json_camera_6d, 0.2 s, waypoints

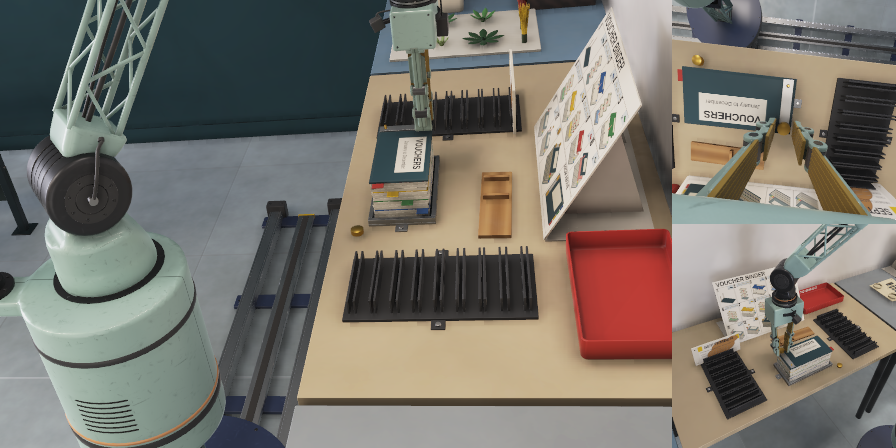R 177 -222 1749, 13 82 56, 16 -57 81, 34. Camera 942, -13 -82 -56
{"arm": {"position": [0.177, -0.222, 1.749], "rotation": [-0.978, 0.019, 0.208, 0.161, -0.571, 0.805], "gripper": 0.034}}

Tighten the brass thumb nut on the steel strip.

{"arm": {"position": [0.177, -0.222, 1.749], "rotation": [-0.979, 0.196, -0.053, -0.152, -0.536, 0.830], "gripper": 0.034}}
